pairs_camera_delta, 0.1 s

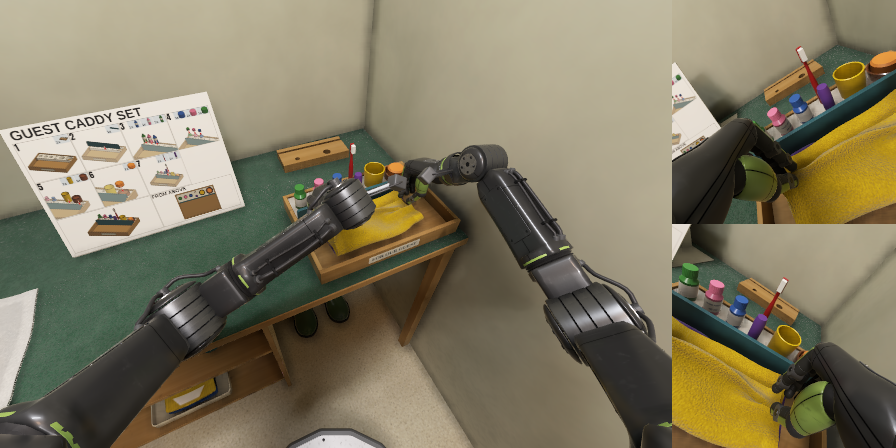R 174 -70 744, -18 60 78, -41 -77 49, 11, tips 14 33 124, 22 58 128, 3 60 125, -13 58 121, -28 62 110. L 3 -16 689, 6 52 85, 42 76 -49, 1, tips 16 -37 126, 22 -54 127, 4 -53 126, -13 -47 122, -27 -49 109. Base. Head 0 48. Camera 600, 0 -67 -75

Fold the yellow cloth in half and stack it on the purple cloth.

R: position x=+1 y=+5 z=+3 rotation rx=-1.1 ry=+1.0 rz=-0.3 grip=+18 thumb thumb_x=-1 thumb_y=-8 thumb_z=+1 index index_x=+0 index_y=+12 index_z=-1 middle middle_x=+1 middle_y=+8 middle_z=+0 ring ring_x=+0 ring_y=+9 ring_z=+0 little little_x=+1 little_y=+7 little_z=-1 | L: position x=+0 y=+0 z=+0 grip=-1 thumb thumb_x=+2 thumb_y=-26 thumb_z=-10 index index_x=-2 index_y=+16 index_z=-6 middle middle_x=+0 middle_y=+7 middle_z=-4 ring ring_x=+0 ring_y=-1 ring_z=+0 little little_x=+0 little_y=+0 little_z=+0 | base forward=+0 left=+0 turn_left=+0.0
